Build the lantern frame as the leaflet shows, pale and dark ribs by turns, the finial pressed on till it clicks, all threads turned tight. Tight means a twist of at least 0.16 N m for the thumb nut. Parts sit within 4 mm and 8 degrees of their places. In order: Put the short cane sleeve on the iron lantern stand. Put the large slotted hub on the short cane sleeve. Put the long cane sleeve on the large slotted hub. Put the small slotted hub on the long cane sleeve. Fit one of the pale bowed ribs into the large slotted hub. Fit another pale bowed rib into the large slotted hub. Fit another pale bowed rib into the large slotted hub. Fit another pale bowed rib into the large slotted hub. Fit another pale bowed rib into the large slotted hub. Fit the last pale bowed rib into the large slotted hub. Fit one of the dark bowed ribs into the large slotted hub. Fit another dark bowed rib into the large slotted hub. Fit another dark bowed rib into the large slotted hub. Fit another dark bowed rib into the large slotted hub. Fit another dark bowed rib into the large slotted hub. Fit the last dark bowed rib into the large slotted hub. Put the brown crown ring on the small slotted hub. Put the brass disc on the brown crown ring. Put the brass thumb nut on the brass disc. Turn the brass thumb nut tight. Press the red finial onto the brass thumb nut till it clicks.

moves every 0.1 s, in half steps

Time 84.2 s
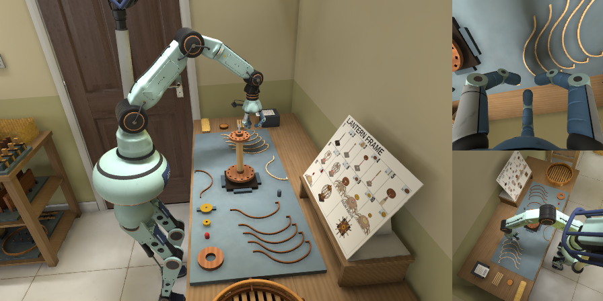C532 R531674583497600498569503573026t500479633i518511633m482511633e468562554

R510550497500562496500
R510552497500562498500
R510550497500562498500
R510552495500562496500
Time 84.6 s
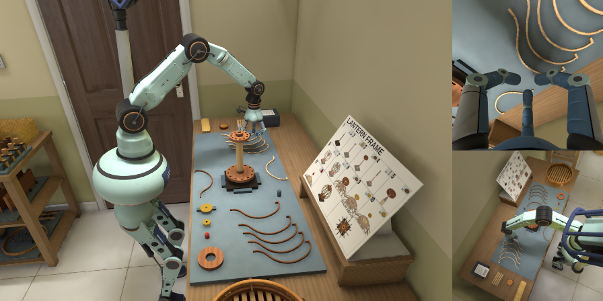C532 R533684583498600499592503539026t500479633i518511633m482511633e473568555

R510550495500562496500
R510550497502560498500
R510546497502556498500
R506536497500546498500
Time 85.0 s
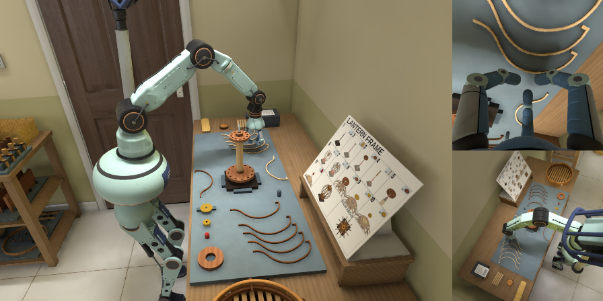C532 R535696582499600500599501489026t500479633i518511633m482511633e477574556

R504526498500532498500
R502514500502516498500
R502506500502508498500
hold
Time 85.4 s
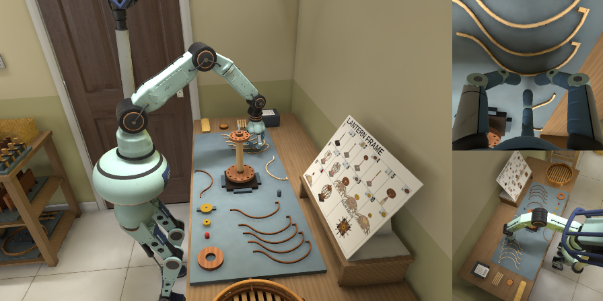C532 R536700582500600500596500473026t500479633i518511633m482511633e478576556

hold
hold
R500516500
R502534498
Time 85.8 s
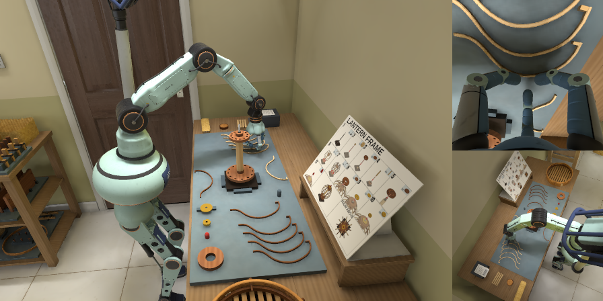C532 R536703582500600500596500473026t500479633i518511633m482511633e479577556

R502542498
R502536500500502498500
R500532498
R500524500500500500500
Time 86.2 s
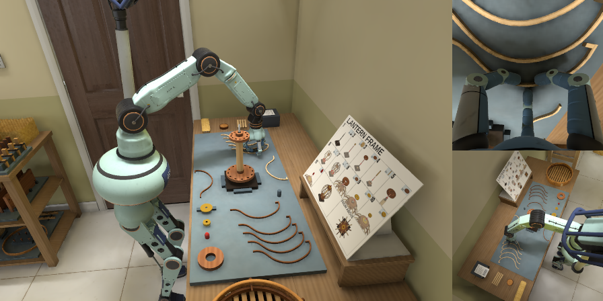C532 R536710581501600500596499472026t500479633i518511633m482511633e482582557

R500514500
hold
R500504500t500505500i496497500m504497500
hold
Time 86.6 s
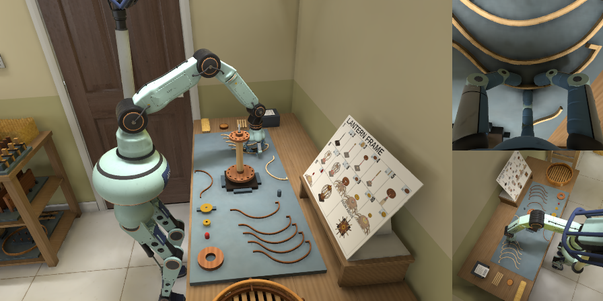C532 R536711581501600500596499472022t500481632i516510632m484510632e482584558

hold
Rt500503500i496498500m504498500
Rt500503500i496498500m504498500
Ri496498500
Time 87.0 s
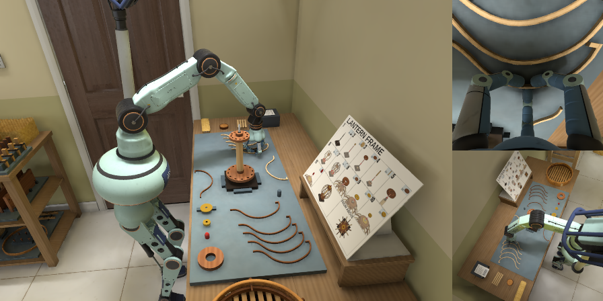C532 R536711581501600500596499472012t500486632i512507632m488507632e482584558

Rt500503501i496498501m504498501
Rt500504501i496498501m499500501
Ri496498500
Rt500505500i495498500m499501500
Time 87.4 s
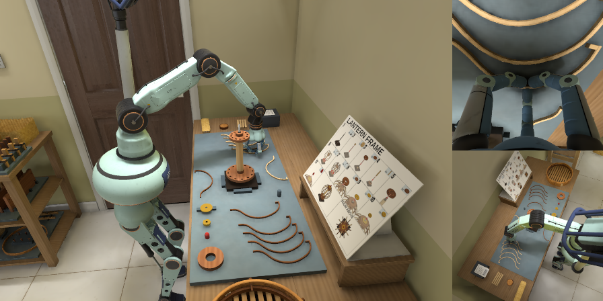C532 R536711581501600500596499472006t500490633i509505633m488506633e482584558

Rt500505500i495498500
Rt500505500i495498500
Rt500501499i497499498m504498498
Rt500503497i494497495m508495495
Rt500505495i491495492m511494492
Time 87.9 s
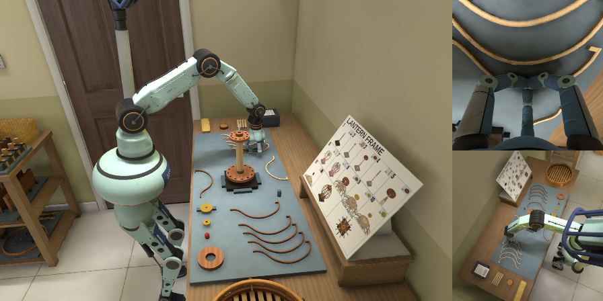C532 R536711581501600500596499472004t500492632i507504633m488507632e482584558

hold
Rt500506496m510495494
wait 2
R498490498
R500476498
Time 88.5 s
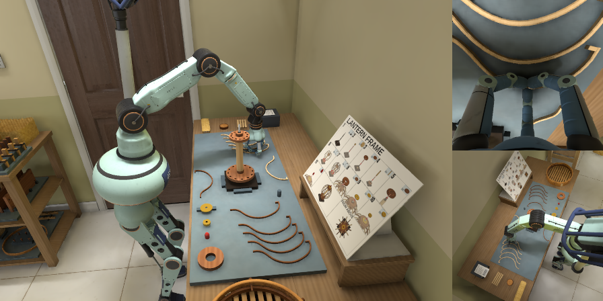C532 R536710581501600500596499472003t500492632i507504632m489506632e482583557

R502456498
R503440494500502498500
R512426477504510496500
R521422455505518491500
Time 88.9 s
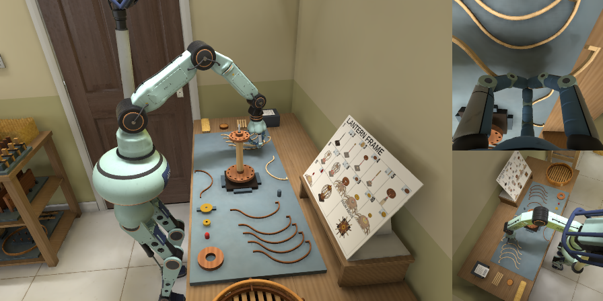C532 R538696578503600502594497467003t500492632i507504632m489506632e478575554

R530422441507524489500
R533420434507526487500
R533422434506524485500
R533424436506524485500
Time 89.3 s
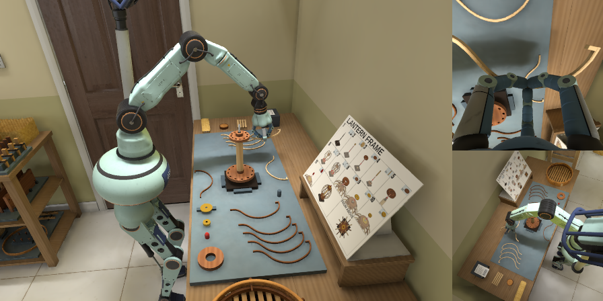C532 R546679564515599506586490450003t500492632i507504632m489506632e472563544

R535422434506526483500
R535422434506526483500
R533424434506524481500
R533426434506524481500
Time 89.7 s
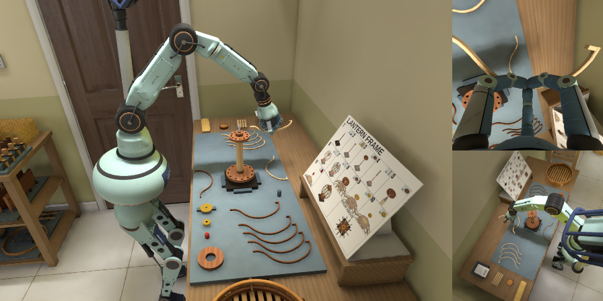C532 R553664552527596507575484436003t500492632i507504632m489506632e465555536

R530430426506526483500
R528438419506528483500
R519450410506528485500
R508466403505530489500
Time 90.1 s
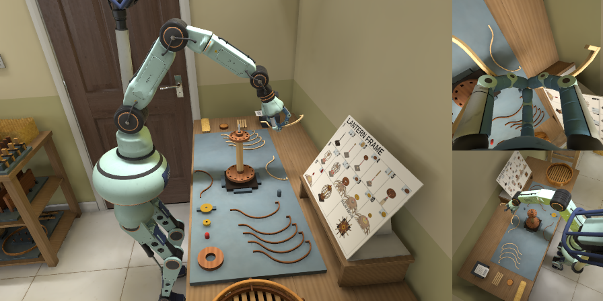C532 R559649531540591505556479420003t500492632i507504632m489506632e459550529

R499480396503530494500
R493492394504530496500
R487498395504532496500
R479500396504532496500
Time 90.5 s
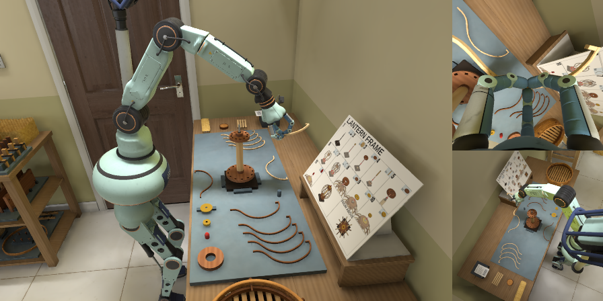C532 R558648508544590498535481408003t500492632i507504632m489506632e456548522

R465500401504530498500
R450500407504530500500
R435500418504530500500
R429500433504526502500
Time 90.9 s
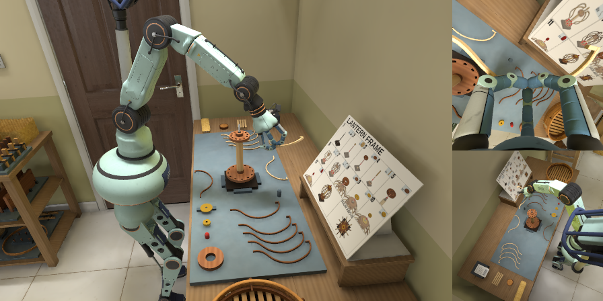C532 R546647489544590492514484402003t500492632i507504632m489506632e450545517

R454500463502516502500
R483500488
Rm509494494
hold
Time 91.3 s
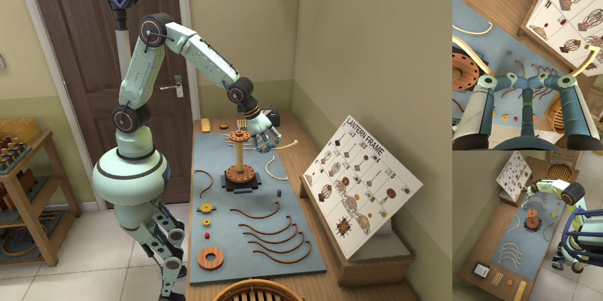C532 R542647485543590490509485402003t500492632i507504632m489506632e446543516

hold
hold
R502500500
hold
hold
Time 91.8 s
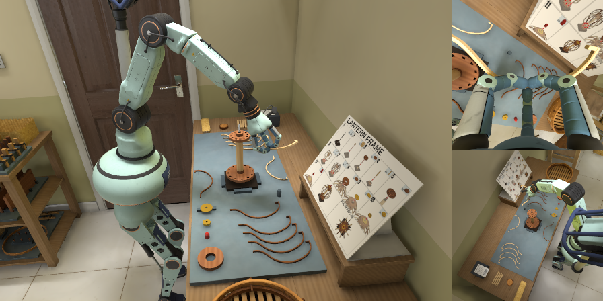C532 R542647485542590490509485402003t500492632i507504632m489506632e447543516

hold
R465502474502512500500
R428506447504526502500
R411514441506530503500
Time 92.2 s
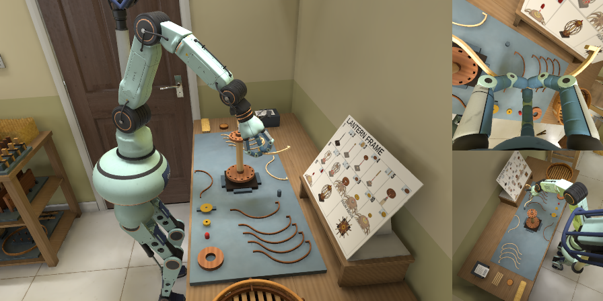C532 R532648478541590487497487401003t500492632i507504632m489506632e443541516

R412526445507530505500
R415540453509530507500
R416552463509530509500
R420562468509528511500
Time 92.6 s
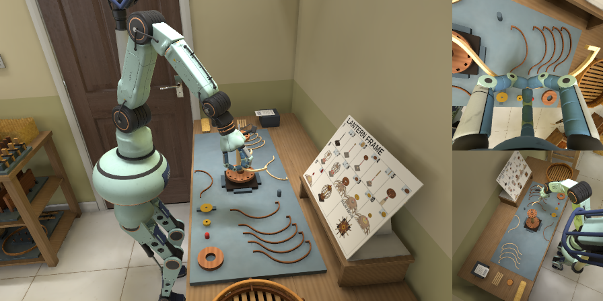C532 R514658468533593485476493403003t500492632i507504632m489506632e439540513

R423568472511526513500
R425570474511526513500
R425572474511528513500
R427570474509528513500
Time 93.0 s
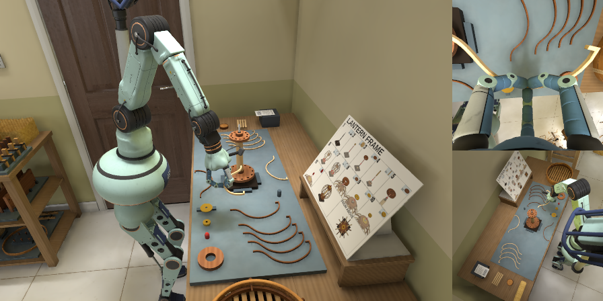C532 R499671463523597488460498408003t500492632i507504632m489506632e442543506

R425572474509528513500
R425572474511528513500
R425572474511530513500
R425572474509530513500
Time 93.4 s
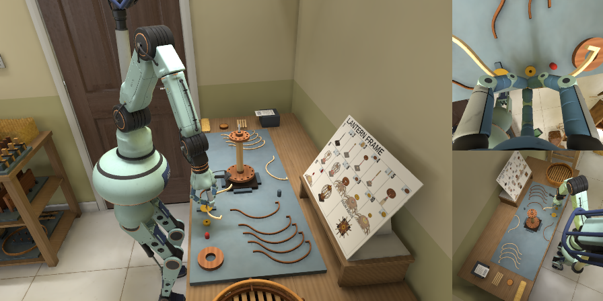C532 R480689457510599493439501421003t500492632i507504632m489506632e447549495

R425570474509530511500
R429568475509530511500
R433564477507530509500
R448548481505522508500
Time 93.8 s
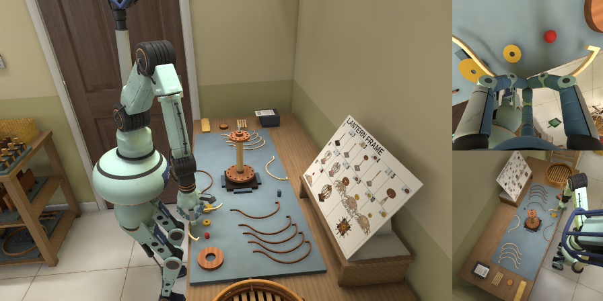C532 R465703451502600498423501436003t500492632i507504632m489506632e449558481

R465532488503514506500
R481516494500508504500
R492508499
hold
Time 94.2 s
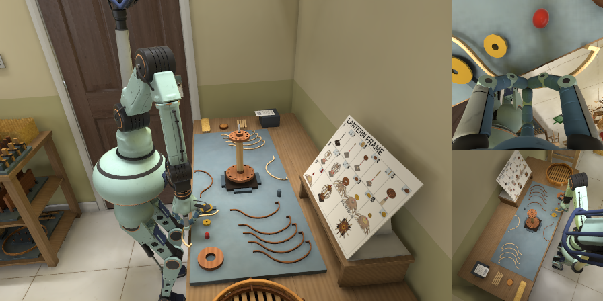C532 R461707450500600499420499440003t500492632i507504632m489506632e449562477

hold
hold
R500504500500498496500
R498508500497496494500
R498510500497496494500t500507495m508495495
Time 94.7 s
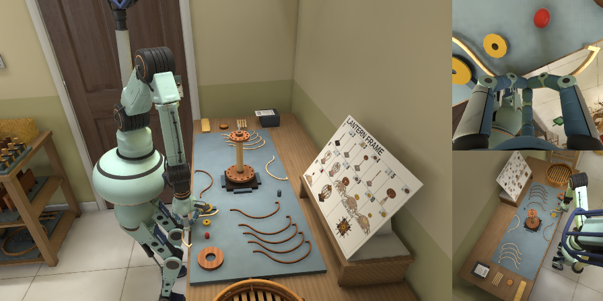C532 R461708450502600498421501439003t500492632i507504632m489506632e449562476

R498512500497496494500
R496514500t500506496
R498514500
R500508500
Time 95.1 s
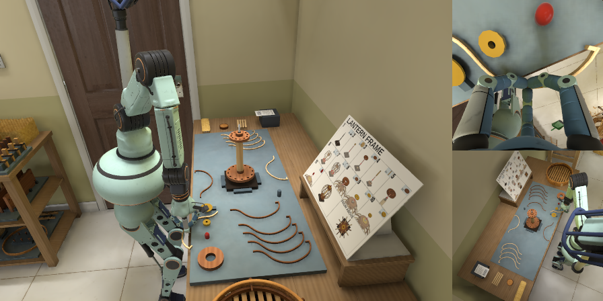C532 R461711450504600497422502438003t500492632i507504632m489506632e450564474

Rt500505497i493496495m506496496
Rt500502499i497499498m502498499
Rt500499500i501501500m499500500
Rt500496500i503502500m497502500
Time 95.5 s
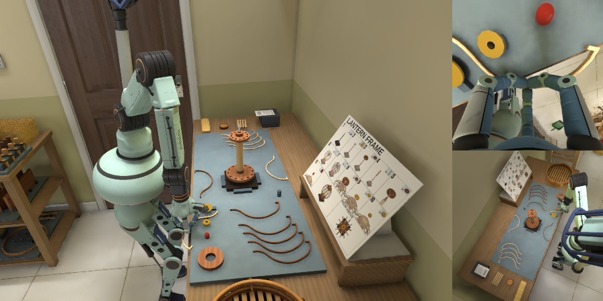C532 R461711450504600497422502438004t500492633i507504633m488506633e450564474

Rt500494500i505503500m496503500
Rt500487500i511507500m491506500
Rt500490500i509505500m493504500
Rt500494500i506504500m498501500
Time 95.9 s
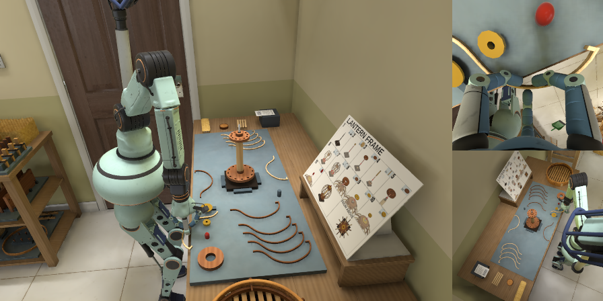C532 R461711450504600497422502438023t500481633i516509632m481511633e450564474

hold
hold
hold
hold
R500484500
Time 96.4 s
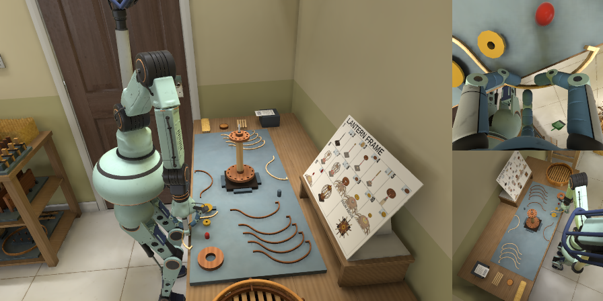C532 R461711450504600497422502438025t500479633i518510633m482510633e450564474

R498468498504498498500
R493464489517490492500
R488470477531482485500
R485480469535478472500
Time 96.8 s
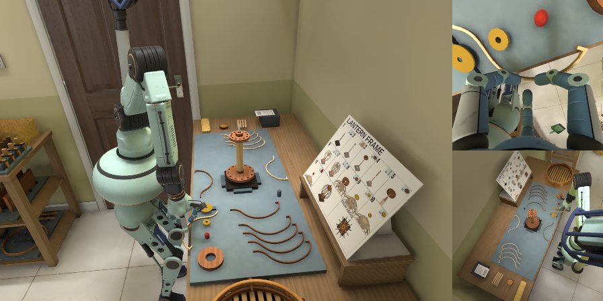C532 R460704448510599510427514433025t500479633i518510633m482510633e443561473

R484488467536478462500
R484490467533480452500
R485492471527482447500
R487494475520486444500
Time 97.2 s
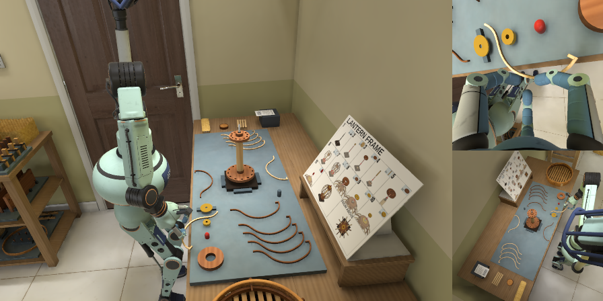C532 R457701442537586536449551431025t500480633i518510633m482510633e430569458

R487494475514488442500
R488494477508490439500
R488496479503494437500
R488498481500498440500
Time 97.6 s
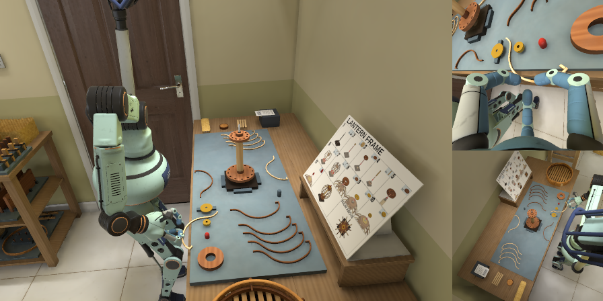C532 R455699438567559545482572433025t500480633i518510633m482510633e417582446

R488498481496500440500
R490498481491502439500
R490500483488504441500
R492500485484506443500
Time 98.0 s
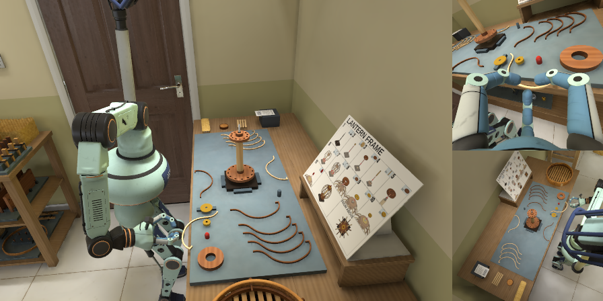C532 R454697434586527542514568428025t500480633i518510633m482510633e407599438

R493498487484508447500
R495498490486508459500
R495500492489506471500
R498500496494504483500
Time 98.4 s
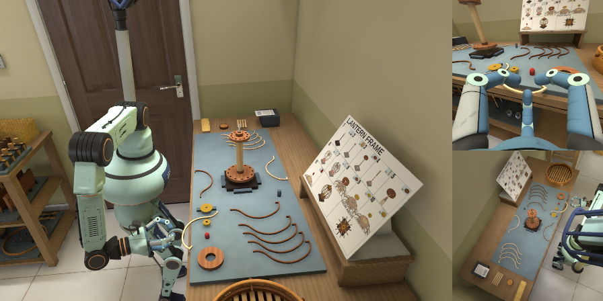C532 R453696431593505537529554421025t500480633i518510633m482510633e402611435

R500500498497502492500
hold
hold
hold
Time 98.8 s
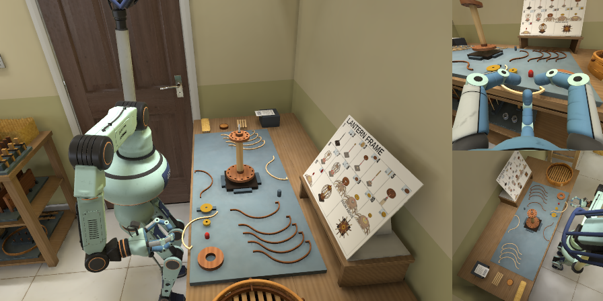C532 R452696431593500536531551420025t500480633i518510633m482510633e402613435

R500518500
R500536500
R504550502
R508554503500502498500
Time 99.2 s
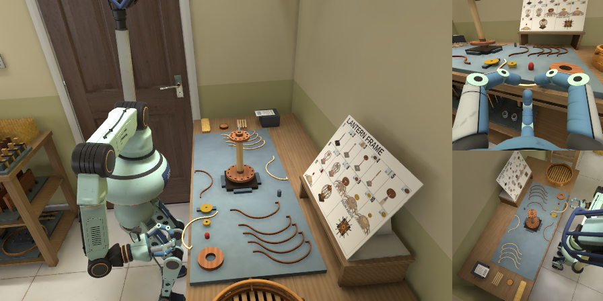C532 R453704431593500536531551420025t500480633i518510633m482510633e402620434

R517540506
R527520509
R529508511
R525504511
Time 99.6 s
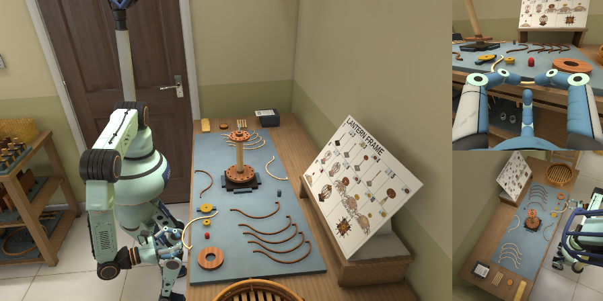C532 R458708433594499535531551420025t500480633i518510633m482510633e406625434

R517500506
R508500503
hold
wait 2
Rt500505500i496497500m504498500
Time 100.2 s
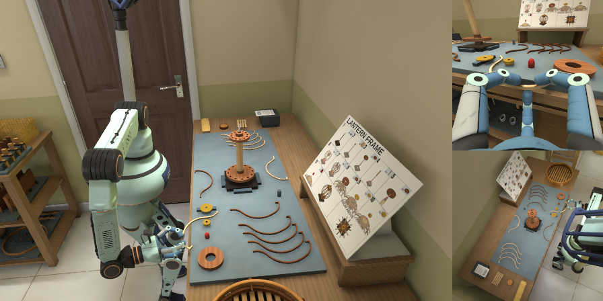C532 R460708434594499535531551419025t500480633i518510633m482510633e408625434

hold
Rt500505500i496497500m504498500
Rt500504500i496498500m505498500
Rt500504500i496498500m504498500
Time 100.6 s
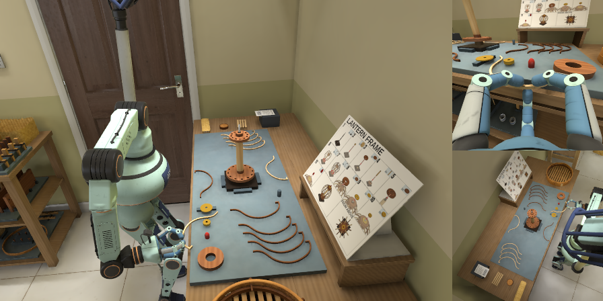C532 R460708434594499535531551419015t500485633i514507633m486508633e408625434

Rt500504500i495498500m504497500
Rt500499500i495498500m500500499
Ri495497500
Ri497499500
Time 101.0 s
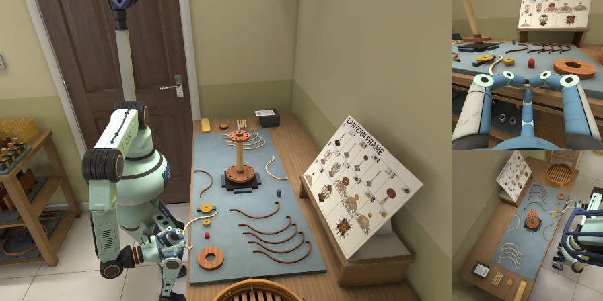C532 R460708434594499535531551419011t500486633i510505634m486508633e408625434

Rt500503498i497499497m505497497
hold
hold
Rt500504499i495499497m507496497
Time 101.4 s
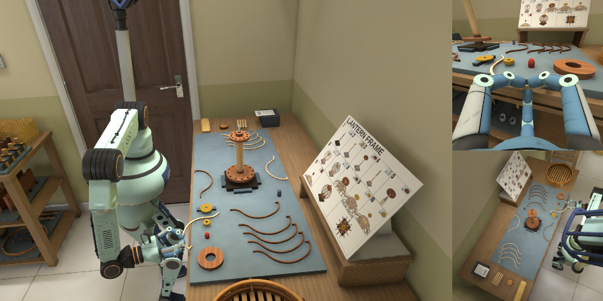C532 R460708434594499535531551419008t500488632i509504632m487507633e408625434

Rt500505497i492497495m510495494
Rt500506497i492497494m511494493
Ri492498495
hold
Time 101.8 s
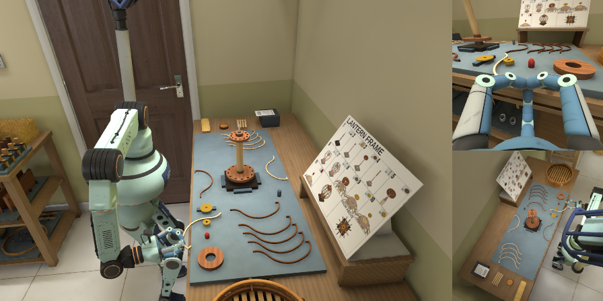C532 R460708434594499535531551419005t500490631i507502630m488507633e408625434

Ri493500497
R500498500
R500488500
R504474500498500500500
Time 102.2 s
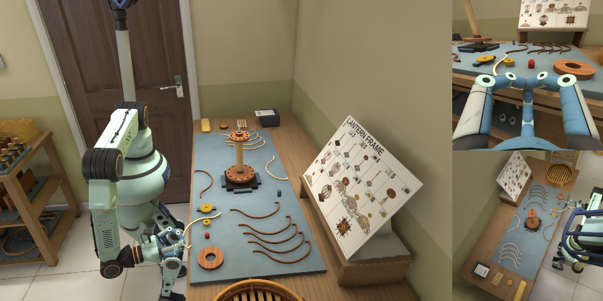C532 R460708434594499535531551419005t500490631i507502631m488507633e408624434

R514456501498498500500
R525440505496496500500
R534426517483484496500i493501497m511493492
R539420530469470493500
